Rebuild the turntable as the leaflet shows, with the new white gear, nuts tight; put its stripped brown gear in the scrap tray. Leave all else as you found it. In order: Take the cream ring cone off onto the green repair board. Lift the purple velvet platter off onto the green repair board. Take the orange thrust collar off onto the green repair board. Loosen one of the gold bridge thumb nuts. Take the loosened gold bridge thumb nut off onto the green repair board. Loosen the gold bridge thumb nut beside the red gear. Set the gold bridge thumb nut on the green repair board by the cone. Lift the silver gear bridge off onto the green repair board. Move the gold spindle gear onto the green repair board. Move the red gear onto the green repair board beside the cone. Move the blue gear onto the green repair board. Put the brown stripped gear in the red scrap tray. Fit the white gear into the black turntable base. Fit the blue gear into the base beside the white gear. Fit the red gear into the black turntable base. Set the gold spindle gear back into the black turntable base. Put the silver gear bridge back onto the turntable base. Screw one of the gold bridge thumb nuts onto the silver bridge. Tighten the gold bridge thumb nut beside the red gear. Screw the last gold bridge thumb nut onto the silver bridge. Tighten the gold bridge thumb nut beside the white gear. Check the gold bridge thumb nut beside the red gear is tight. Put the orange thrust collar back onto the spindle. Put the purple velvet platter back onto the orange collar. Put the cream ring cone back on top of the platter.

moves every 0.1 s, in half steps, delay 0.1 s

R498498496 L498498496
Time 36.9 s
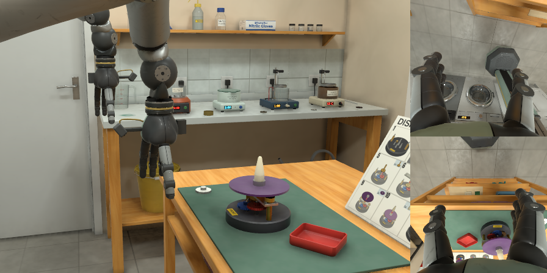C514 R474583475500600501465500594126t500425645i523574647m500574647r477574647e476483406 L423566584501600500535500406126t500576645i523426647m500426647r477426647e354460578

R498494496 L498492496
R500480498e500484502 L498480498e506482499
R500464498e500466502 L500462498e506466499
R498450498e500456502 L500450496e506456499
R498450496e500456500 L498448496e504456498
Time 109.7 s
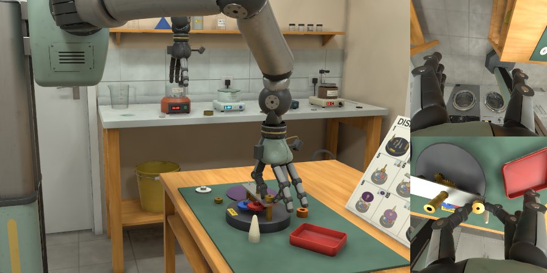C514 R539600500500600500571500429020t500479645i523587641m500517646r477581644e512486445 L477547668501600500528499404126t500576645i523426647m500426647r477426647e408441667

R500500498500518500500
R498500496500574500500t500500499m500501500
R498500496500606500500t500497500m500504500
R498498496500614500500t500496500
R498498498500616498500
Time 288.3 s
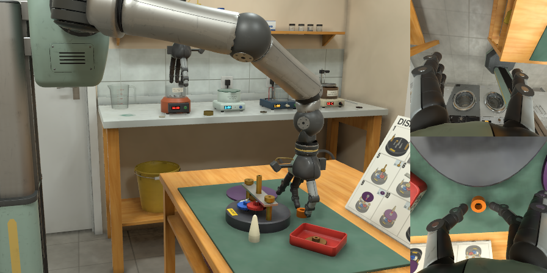C514 R565617523500600500473499596038t500471644i523600632m500526646r477602629e518507478 L477547668501600500528499404126t500576645i523426647m500426647r477426647e407441667

Rt500504500i500503497m500495500
Rt500504500m500496500
Rt500504500m500496500
Rt500504500m500495500
R500498498t500501500m500497499
R500496498t500504499i500502499m500492497r500497503
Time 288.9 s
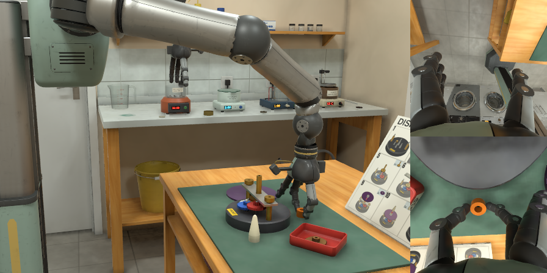C514 R565619523500600500473499596027t500476645i523599632m500521647r477602629e518508479 L476546668501600500528499404126t500576645i523426647m500426647r477426647e407441667

R498488498t500508498i500498502m500487495r500494505
R496476498500498500500t500509497i500495504m500486495
R494458497500492500500t500510497i500494505m500486495r500494505
R485442496500482500500t500510497i500493505m500486495r500494505
R473430491504462502500i500494504r500493505
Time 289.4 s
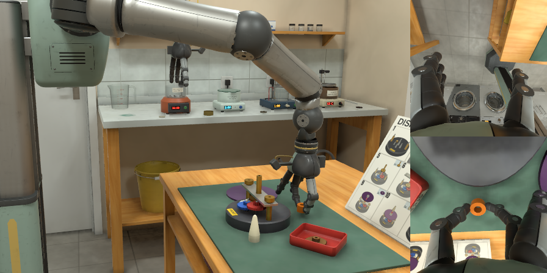C514 R564614523500600500470500595025t500477645i523595635m500519646r477596634e518505476 L477547668501600500528499404126t500576645i523426647m500426647r477426647e407441667

R460426488506442503500t500510497m500485495r500493505
R454430487507430505500i500495503e498440460
R450438487505426508500i500494503r500496503
R450446487505426508500i500494503r500498501
R452454487505426508500i500495503
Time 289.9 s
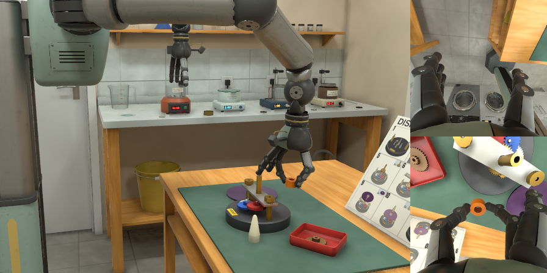C514 R554595520496600504425495566025t500477645i523587641m500519646r477588640e518490464 L476546668501600500528500404126t500576645i523426647m500426647r477426647e408441667

R453458489503426508500i500495503r500501499
R451462489501424508500
R453468489501426508500e497462506
R455474489501432508500
R465488492499448506500
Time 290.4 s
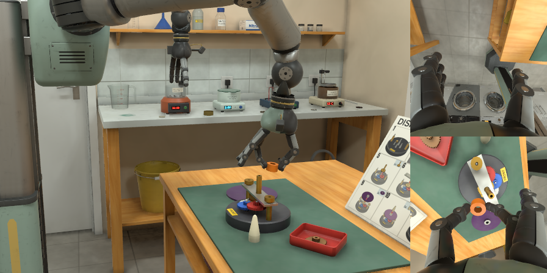C514 R541585518488599500401488502025t500477645i523580645m500519646r477584643e516480460 L477547668501600500528499404126t500576645i523426647m500426647r477426647e407441667

R477502494498466504500
R487512495500482504500
R494516497
Rt500509497i500500499m500488496
R498502498
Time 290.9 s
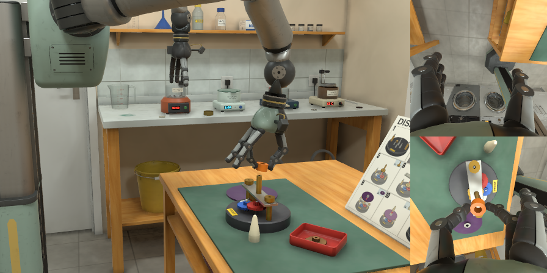C514 R536585517485599496405485473025t500477645i523580645m500519646r477584643e516478461 L477547668501600500528499404126t500576645i523426647m500426647r477426647e407441666

hold
Ri500499501m500487496
hold
hold
R498502496
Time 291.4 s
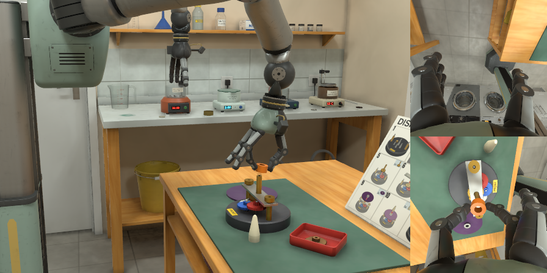C514 R536586517485599496405485473025t500477644i523579645m500519646r477584643e516479462 L476546668501600500528499404126t500576645i523426647m500426647r477426647e407441666

R496506496
R496506496
R498506498
R500506498
R498508498
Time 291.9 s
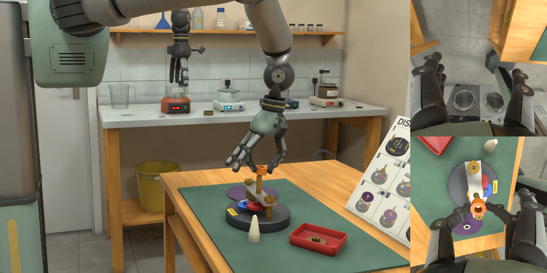C514 R535587516485599496405485474025t500477644i523578645m500520646r477584643e517480462 L477546668501600500528499404126t500576645i523426647m500426647r477426647e407441666

R496506498
R492502497
R489500495
R489500495500500498500
R492502497503500492500
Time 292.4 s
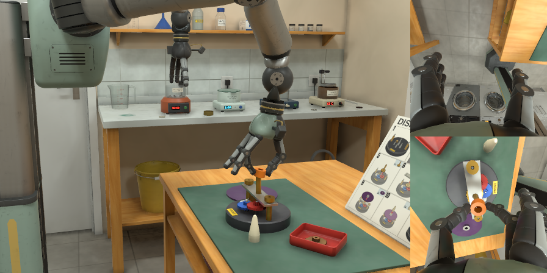C514 R534589516485599496405485474025t500477644i523578645m500520646r477584643e517480461 L477546668501600500528499404126t500576645i523426647m500426647r477426647e407441666

R494502497504500483500
R494502497504500481500t500505499i500501499m500492498
R494504497506500481500t500504499m500494498r500505497
R500504498i500503498m500493498r500506496
R502504498i500504498r500506496
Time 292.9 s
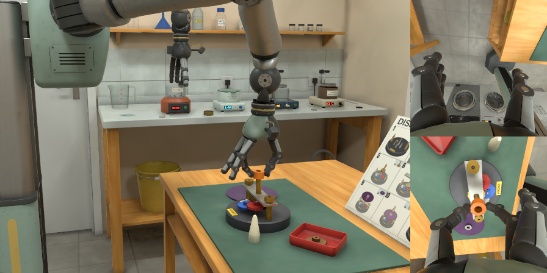C514 R533590516499600500404498473025t500477645i523578645m500520647r477585643e515481455 L477546668501600500528499404126t500576645i523426647m500426647r477426647e407441666

R502502500i500504498r500505496
hold
hold
hold
R498510498
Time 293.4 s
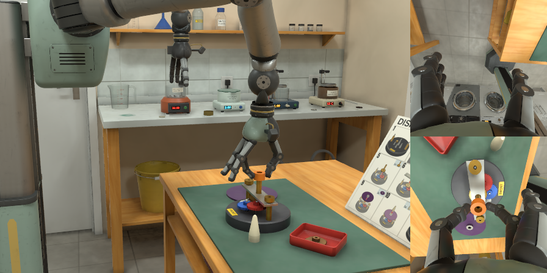C514 R534591516500600500404500473026t500477645i523582643m500520647r477587641e515481455 L477547668501600500528499404126t500576645i523426647m500426647r477426647e407441666

R498524498
R498534498
R500538498i500502499
R498532498e505514513
R498522498t500503499i500501500m500495498r500504497
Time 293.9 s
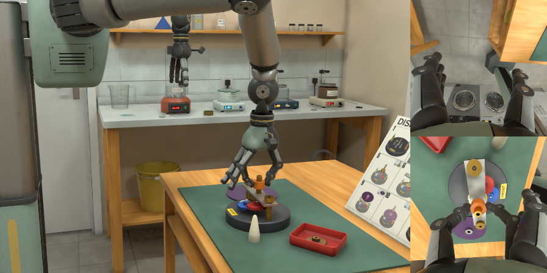C514 R534598516499600500404499473026t500477645i523583643m500520647r477587641e516485457 L477547668501600500528499404126t500576645i523426647m500426647r477426647e407441666

Rt500501500i500499500m500498500r500502499
R498500496t500499500i500498501m500501500r500501500
hold
R498498498t500499500m500501500
Rt500499500m500501500r500499500
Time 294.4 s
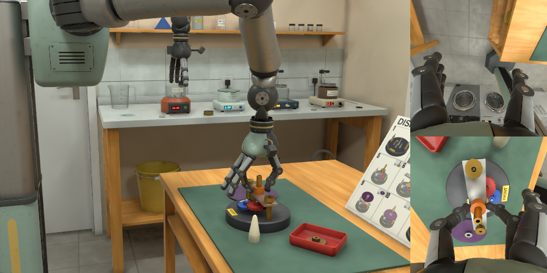C514 R534600516500600500404500473028t500475645i523583643m500521647r477587641e516486458 L476547668501600500528499404126t500576645i523426647m500426647r477426647e408441667

Rt500497500i500501499m500503500r500500501
Rt500493500i500508496m500507500r500506496
Rt500494500i500513492r500511492
Rt500497500i500513491r500510492
Rt500501500i500510492m500501500r500507494
R500486498t500499500i500508493m500502500r500506496
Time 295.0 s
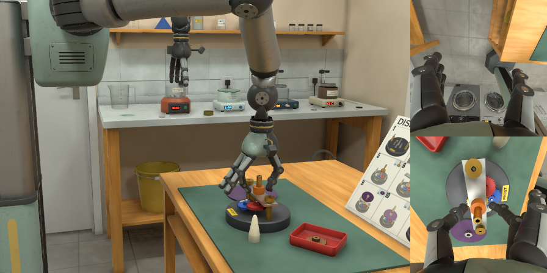C514 R534600516500600500404500473041t500470645i523593636m500528647r477593637e516486458 L477546668501600500528499404126t500576645i523426647m500426647r477426647e408441667

R500468498i500506495r500505496
R498450498
R498438498r500506495
R498440504
R499444512
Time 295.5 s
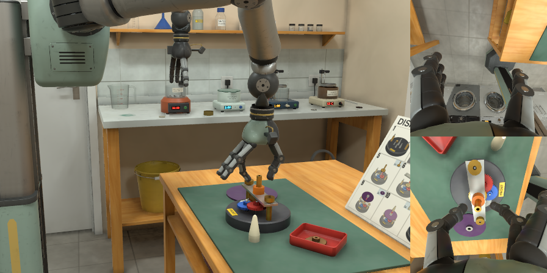C514 R534591516500600500404500473043t500469645i523602629m500530647r477599633e515481455 L477546668501600500528499404126t500576645i523426647m500426647r477426647e408441667

R499460528
R499478550r500501499
R502500570e518498572
R501518584500498500500
R500532593500498498500
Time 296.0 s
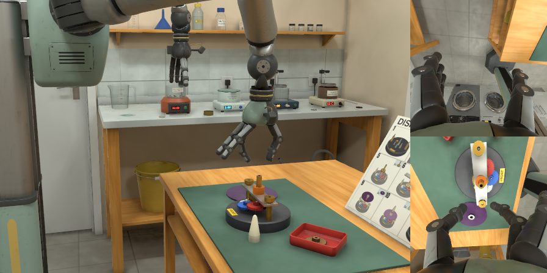C514 R534583527499600500404499473043t500469645i523602629m500530647r477602630e517476464 L477546668501600500528500404126t500576645i523426647m500426647r477426647e408441667

R500544593
R500552589
R499558583
R500560574
R501558562
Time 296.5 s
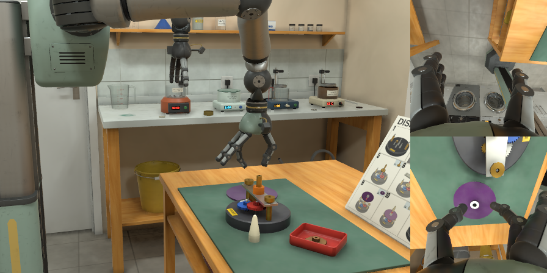C514 R535595552500600500404499473043t500469645i523602629m500530647r477601630e519487490 L477547668501600500528499404126t500576645i523426647m500426647r477426647e407441667

R499552544
R497548528
R500536514
R500522502
R500512496
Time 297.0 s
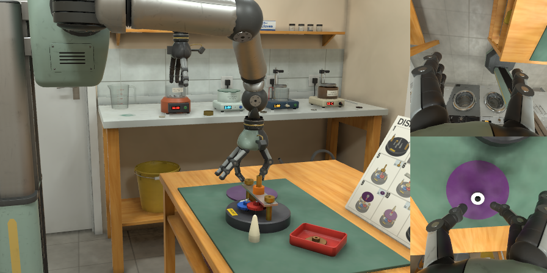C514 R535609564500600500404500473043t500469645i523602629m500530647r477601630e517497503 L477547668501600500528499404126t500576645i523426647m500426647r477426647e407441667

hold
hold
hold
hold
R498508498
R498518496
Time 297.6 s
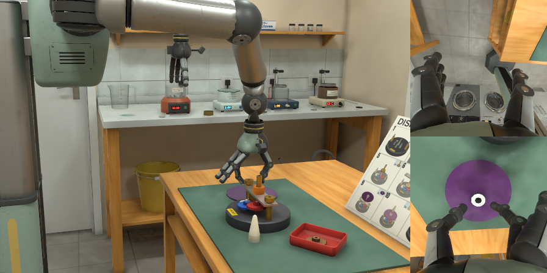C514 R535611564500600500404500473043t500469645i523602629m500530647r477601630e517499504 L476547668501600500528499404126t500576645i523426647m500426647r477426647e407441667

R498524496e496514515
R498526498t500502500m500498500
R498522498t500505500m500494500
R498514496
R500506496t500505500m500494500
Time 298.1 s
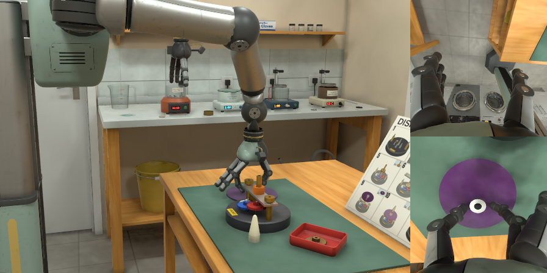C514 R535617564500600500404500472040t500470645i523602629m500528647r477601630e516502506 L477547668501600500528499404126t500576645i523426647m500426647r477426647e407441667

Rt500505500m500494500
Rt500505500
Rt500500501m500495500
Rt500503499m500495498
Rt500509497i500497503m500486495r500499501
R498500496t500515495i500494505m500478491r500496504
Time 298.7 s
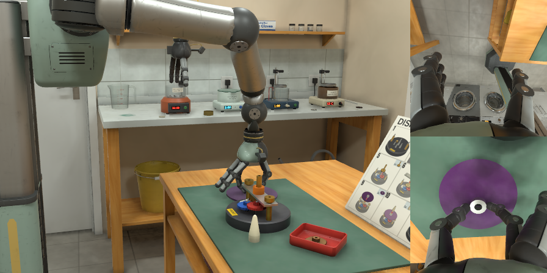C514 R535618564500600500404500472029t500475645i523602629m500522647r477601630e516503506 L476547668501600500528499404126t500576645i523426647m500426647r477426647e408441667

R498490496t500516494i500494505m500476490r500493506
R498478496i500494505r500492506
R498458496i500494505r500494505
R498440496i500493505m500476491r500494504
R499420490500500502500i500493505r500494504
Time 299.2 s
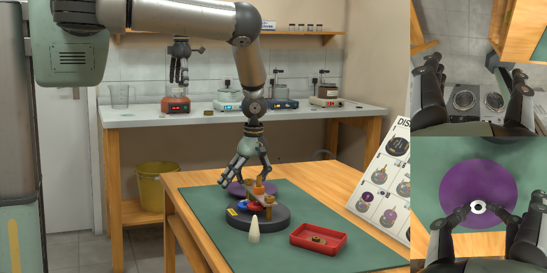C514 R535612564500600500404500473026t500477644i523594636m500520646r477593637e517500504 L477547668501600500528499404126t500576645i523426647m500426647r477426647e407441667

R500408482i500494504
R501402470498500502500i500494504m500476490r500495503
R499406458498500504500e504434459
R500414444499500506500e502440447
R500426430499500506500r500497501
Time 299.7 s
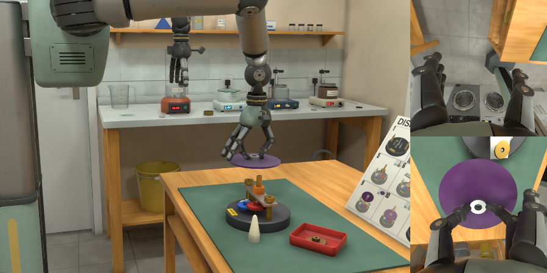C514 R535588556498600500404498473026t500477644i523585642m500520646r477586642e519484494 L477547668501600500528499404126t500576645i523426647m500426647r477426647e407441667

R501440415497500508500
R500456405497500510500i500501499r500497501
R499476401497500510500r500496502
R499494400497500508500i500500499r500495502
R500510411497500508500i500498501
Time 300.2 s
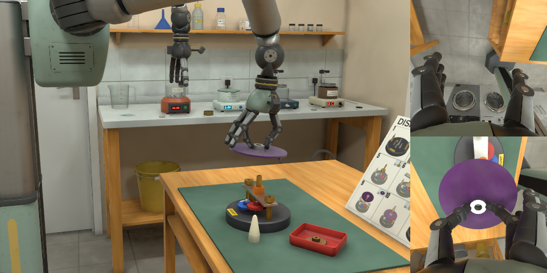C514 R535576532490600498404490473026t500477644i523585642m500520646r477581644e518475473 L477546668501600500528499404126t500576645i523426647m500426647r477426647e407441667

R500522426497500506500i500496502e493506458
R498530446498500504500i500495502
R498532466
R498528482498500502500
R499518494i500498501
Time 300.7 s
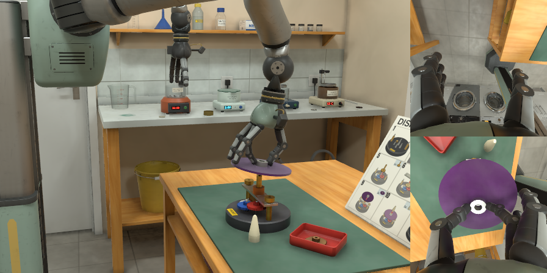C514 R536583517486599496405486473026t500477644i523579644m500520646r477577645e516477461 L477546668501600500528499404126t500576645i523426647m500426647r477426647e407441667

R498508500
hold
hold
hold
hold
R498504498502500502500
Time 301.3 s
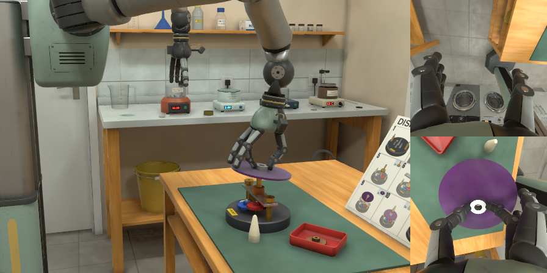C514 R536585517486599496405485473026t500477644i523578645m500520646r477577645e517479462 L477546668501600500528499404126t500576645i523426647m500426647r477426647e407441667

R498508498
R498510498
R498508498
R496506496
R492502497
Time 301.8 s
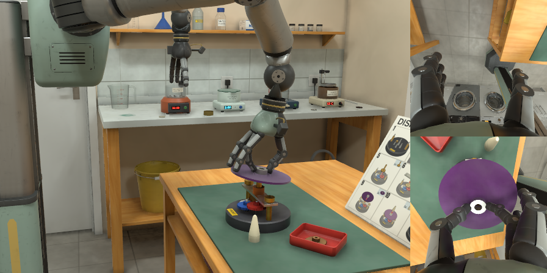C514 R535588517485599496405484473026t500477644i523578645m500520646r477577645e517480462 L477546668501600500528499404126t500576645i523426647m500426647r477426647e407441667

R489500495
R489500495
R490500497503500492500
R492502497504500485500
R494502497506500481500
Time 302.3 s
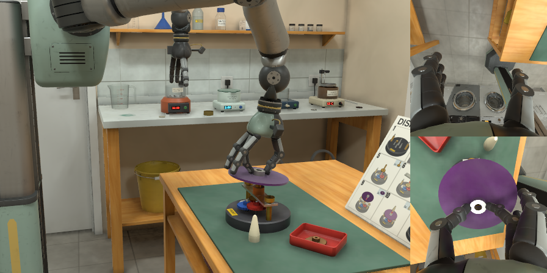C514 R534588517489599498405489473026t500477644i523578645m500520646r477577645e516481460 L477547668501600500528499404126t500576645i523426647m500426647r477426647e407441667

R494502497506500481500
R498502498
R502502500
R504502500
hold
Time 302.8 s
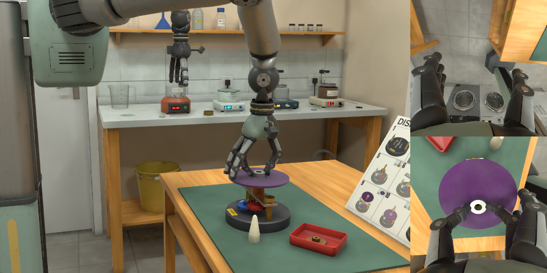C514 R534589517499600501404499472026t500477644i523578645m500520646r477577645e515481455 L476546668501600500528499404126t500576645i523426647m500426647r477426647e407441667

hold
hold
R498510498
R498522498
R498524498
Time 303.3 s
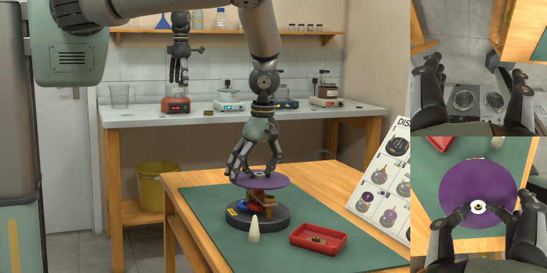C514 R534592517498600500404499472026t500477644i523578645m500520646r477577645e515482455 L476546668501600500528500404126t500576645i523426647m500426647r477426647e407441667

R498520498t500512496m500482493
Rt500504499m500494498
R498498498t500499500m500501500
hold
Rt500499500
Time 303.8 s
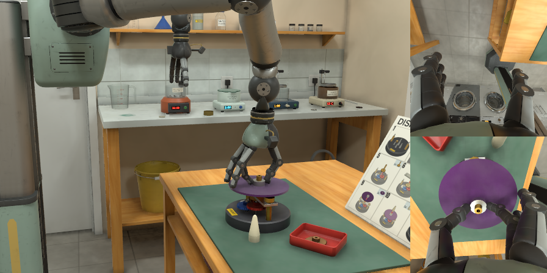C514 R534595517498600500404499472029t500476645i523578645m500522647r477577645e516484456 L477546668501600500528499404126t500576645i523426647m500426647r477426647e407441667

Rt500499500m500500499
Rt500497500m500502500
Rt500492500i500508496m500508500r500508496
Rt500493500i500514492m500508500r500514492
Rt500496500i500516490m500505500r500514492
Rt500501500i500519487m500499500r500519487
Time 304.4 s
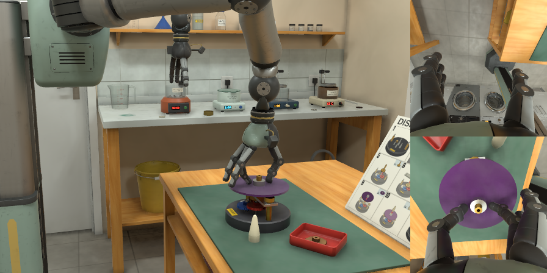C514 R534595517498600501404499472041t500470645i523584642m500528647r477584642e516484456 L477546668501600500528499404126t500576645i523426647m500426647r477426647e407441667

R498490498t500503500i500513491m500494499r500513491
R498478498t500500501i500508494m500499500r500509493e498486500
R498468498t500501500m500498500e498478498
R498464498t500501500m500501500e498480496
R499464490e495480492
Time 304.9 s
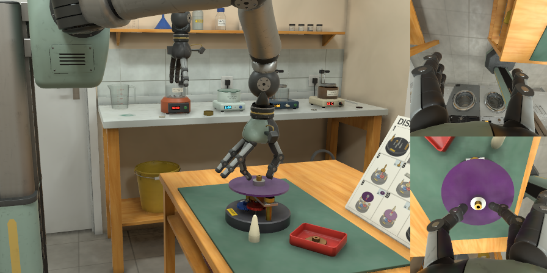C514 R534591517498600500404499472040t500470645i523602629m500527646r477602630e515481455 L477546668501600500528499404126t500576645i523426647m500426647r477426647e407441667

R496468478
R491476459500500498500
R485492437
R481512416
R482532405e463532421
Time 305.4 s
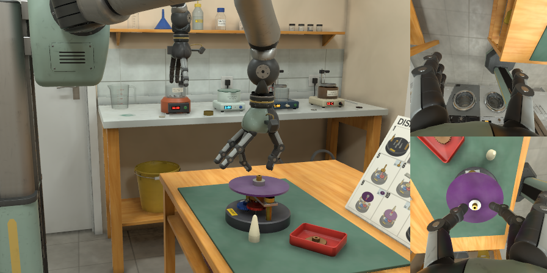C514 R532584509500600500404500472039t500471645i523603629m500527646r477602629e511478446 L477547668501600500528499404126t500576645i523426647m500426647r477426647e408441667

R482546411e464542431
R484552427e470540449
R488552449e478546464
R493548471
R495538487
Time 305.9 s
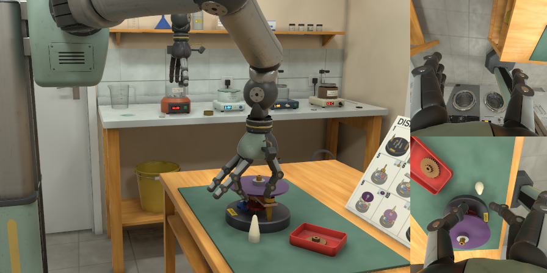C514 R529596488499600501404500472039t500471645i523603629m500527646r477602629e502488429 L477546667501600500528500404126t500576645i523426647m500426647r477426647e408441667

R498522496500500498500
R498510500
R498502500
hold
hold
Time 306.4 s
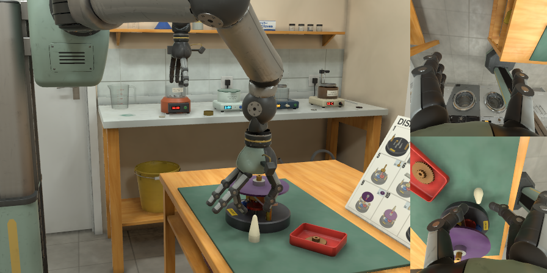C514 R528602486500600500404500472039t500471645i523603629m500527646r477602629e502491429 L477546668501600500528500404126t500576645i523426647m500426647r477426647e408441667

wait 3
R498498500
hold
hold
R498512500
R498526498
R498540496
R498548498
R496550498
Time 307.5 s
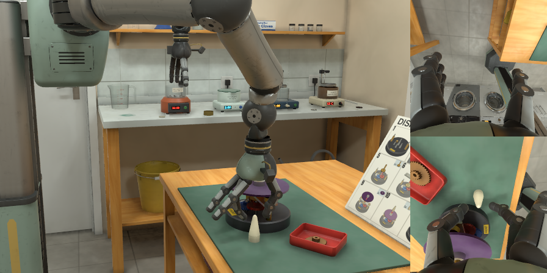C514 R528608486500600500404500472039t500471645i523603629m500527646r477602629e503494430 L477546668501600500528500404126t500576645i523426647m500426647r477426647e408441667

R496544500t500502500m500499500
R498532500t500505500m500496500
R500520498
R498508498t500505500m500496500
Rt500505500m500496500
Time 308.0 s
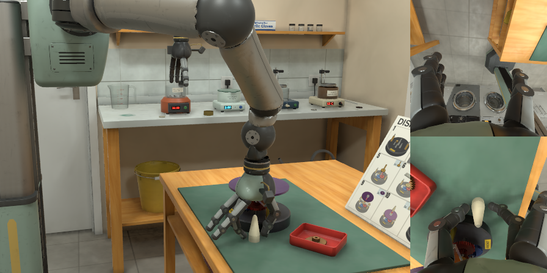C514 R528618486500600500404500472033t500474645i523603629m500525646r477602629e504499433 L477546668501600500528500404126t500576645i523426647m500426647r477426647e408441667

Rt500505500m500496500
Rt500505500m500496500
Rt500505500m500496500
Rt500501500m500499500
Rt500504498i500499501m500494498r500499501
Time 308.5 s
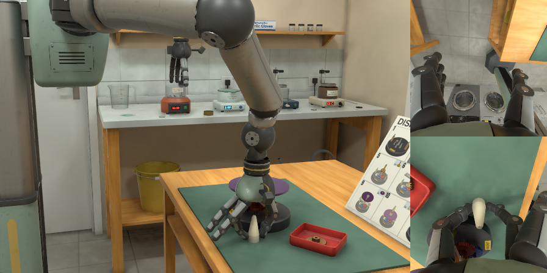C514 R528619486500600500404500472023t500480645i523603629m500520647r477602629e504500433 L477546668501600500528500404126t500576645i523426647m500426647r477426647e408441667

R498490500t500508497i500496504m500487496r500495504
R498478500t500510496i500492506m500484494r500494505
R500458500i500493506r500494505
R500440500t500511496i500494505m500484494r500494505e497466492
R501424506i500493505r500493505
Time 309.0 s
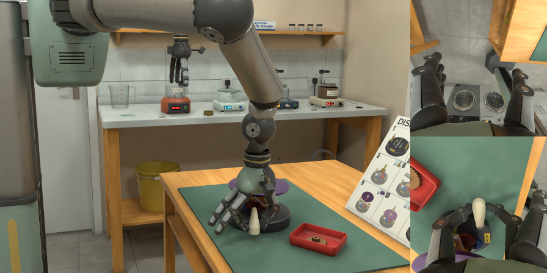C514 R528612486500600500404500472021t500481644i523596635m500519646r477596634e504497432 L477546668501600500528500404126t500576645i523426647m500426647r477426647e408441667

R501410512498500502500t500510497r500493505
R504404522498500504500r500493504
R508404533499500506500i500495503r500493504
R509416547497500508500i500495503r500493504
R514428559497500508500i500495503r500493504
